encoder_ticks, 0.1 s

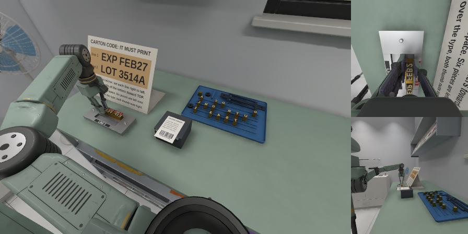R joints -92 99 85 69 84 97 118, 568 524 869, 0 0 -100, 100 -10 0, 17. Torso joints 589. Base. Head 21 46. Camera 231 28 1319, 64 24 -73, 35 -94 0
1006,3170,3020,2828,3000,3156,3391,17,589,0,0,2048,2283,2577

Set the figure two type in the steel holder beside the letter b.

1007,3170,3020,2828,3000,3155,3389,32,589,0,0,2048,2282,2577
